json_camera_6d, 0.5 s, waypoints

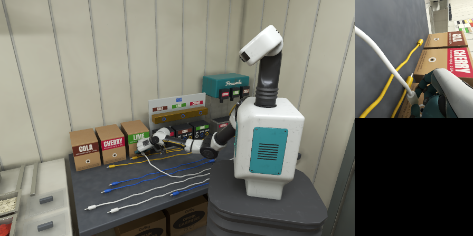R -229 223 1449, -27 50 82, -91 15 -39, 1, tips 13 36 106, 18 60 107, 6 45 63, -10 43 56, -22 42 51. Base. Camera 753, 0 -94 -35
{"arm": {"position": [-0.229, 0.223, 1.449], "rotation": [0.315, 0.855, -0.413, -0.909, 0.147, -0.389], "gripper": 0.001, "thumb": [0.013, 0.036, 0.106], "index": [0.018, 0.060, 0.107], "middle": [0.006, 0.045, 0.063], "ring": [-0.010, 0.043, 0.056], "little": [-0.022, 0.042, 0.051]}, "base": [0.000, 0.000, 0.000]}

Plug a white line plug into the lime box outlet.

{"arm": {"position": [-0.226, 0.225, 1.446], "rotation": [0.315, 0.854, -0.415, -0.909, 0.147, -0.389], "gripper": 0.000, "thumb": [0.016, 0.045, 0.100], "index": [0.020, 0.052, 0.104], "middle": [0.006, 0.045, 0.063], "ring": [-0.011, 0.043, 0.056], "little": [-0.022, 0.042, 0.051]}, "base": [0.000, 0.000, 0.000]}
